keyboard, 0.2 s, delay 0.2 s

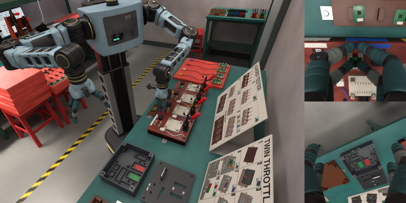R -264 450 510, 0 100 0, 78 0 62, 112, tips 19 -66 131, 19 66 131, -19 66 131, -19 -66 131. L 29 649 738, 2 100 -1, 44 0 90, 2, tips 19 11 130, 19 -8 130, -19 -10 131, -19 11 131. Base. Camera 707, -3 64 77, 100 5 0

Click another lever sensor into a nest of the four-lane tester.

L> z16 ring 0 1 0
